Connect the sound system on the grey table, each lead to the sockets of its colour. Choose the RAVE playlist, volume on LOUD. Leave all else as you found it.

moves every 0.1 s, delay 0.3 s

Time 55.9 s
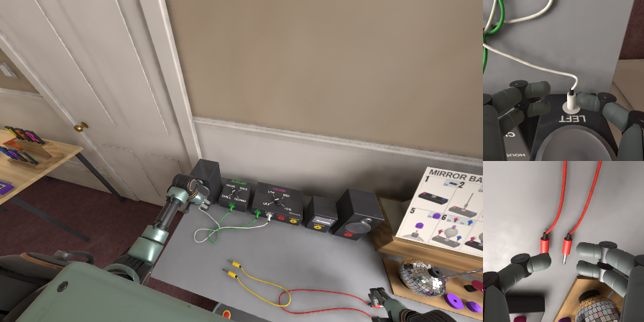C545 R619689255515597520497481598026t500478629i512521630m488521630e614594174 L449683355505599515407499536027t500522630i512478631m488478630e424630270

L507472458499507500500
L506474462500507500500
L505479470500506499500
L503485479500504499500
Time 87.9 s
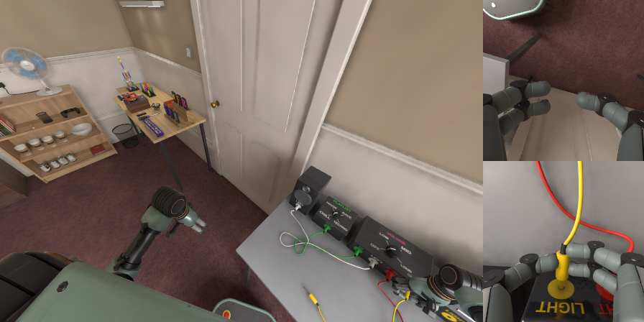C544 R653697267497600497424500565006t500487628i512510630m488511630e614612206 L454660323509599515414500551027t500522630i512478631m488478630e412628249

R516495515
R515494515
R513494513
Rt500518488i500482489m500483490
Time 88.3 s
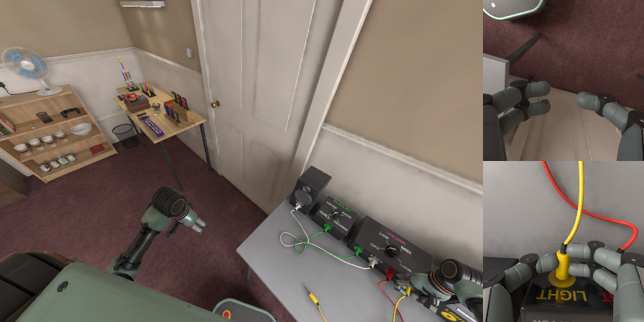C544 R657696271497600497424499565006t500487628i512511631m488511630e614613211 L454660323509599515414500551027t500522630i512478631m488478630e412628250

R509496509
R505497506
R502499502
R498499499
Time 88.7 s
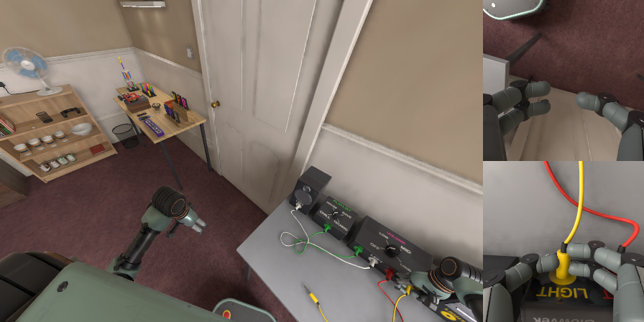C544 R658696271496600496424500565006t500488628i512511631m488511631e615613215 L455660323509598515414500551027t500522630i512478631m488478630e413628250

R498499499
R497499499
hold
hold
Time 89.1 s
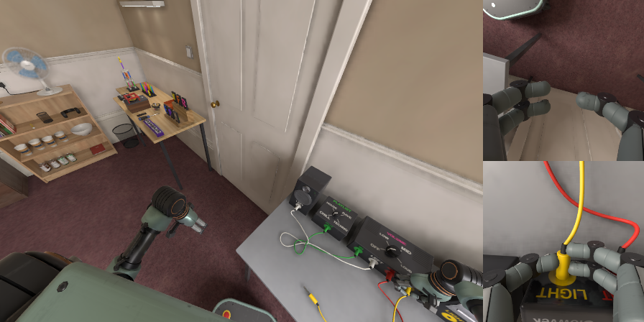C544 R656696270498600498424500565006t500488628i512510631m488511631e614612210 L454660323509599515414500551027t500522630i512478631m488478630e411628249

R499499500i500483489m500483490
R501499501t500512492i500489492m500489493
Rt500500498i500501497m500501498
Rt500491501i500510499m500509500
R500498501t500490502i500511500m500510500
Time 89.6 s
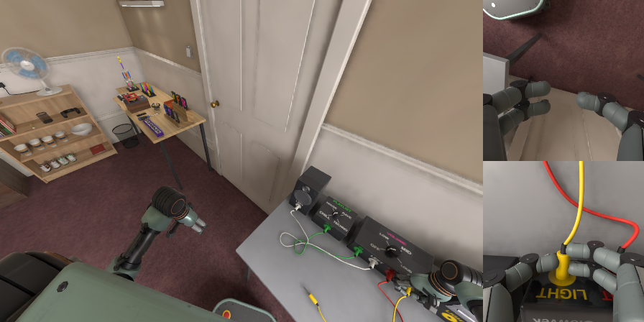C544 R656696270498600498424500565006t500487628i512510631m488511631e614612209 L454660323509599515414500551027t500522630i512478631m488478630e411628249

R500496500t500490502i500511500m500510500
R498490497t500495501i500506500m500505500
R494484495t500499500i500501500m500501500
R483483493
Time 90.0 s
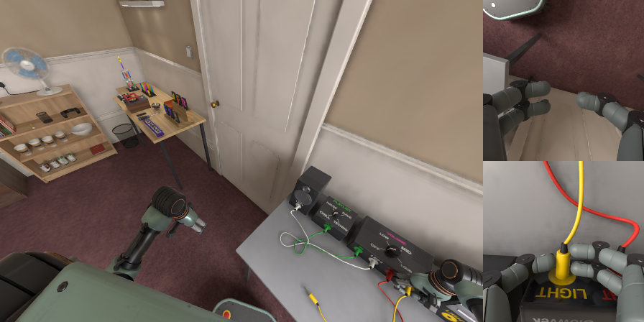C544 R656696270498600498424500565018t500481629i512517630m488517630e614612210 L454660323509599515414500551027t500522630i512478631m488478630e411628249

R470486491500499500500
R455490490501492501500
R444492491502484501500
R438496493503477502500
